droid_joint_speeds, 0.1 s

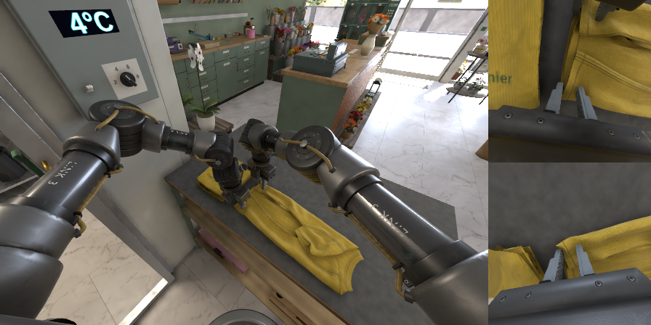R joints 90 -19 -135 34 -65 37 9, 623 -15 815, -4 -6 -100, -62 -78 7, 25. L joints 92 13 -113 97 -58 -5 -44, 520 64 816, 10 -16 -98, -61 -79 7, 26. Torso joints 697. Base. Camera 132 9 1398, 73 7 -68, 10 -100 0

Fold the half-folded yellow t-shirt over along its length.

[0.05, 0.10, 0.16, 0.21, -0.03, -0.18, 0.00, 0.79, 0.00, -0.04, 0.00, 0.01, -0.03, -0.04, 0.06, 0.79, 0.000, 0.000, 0.000, 0.00]
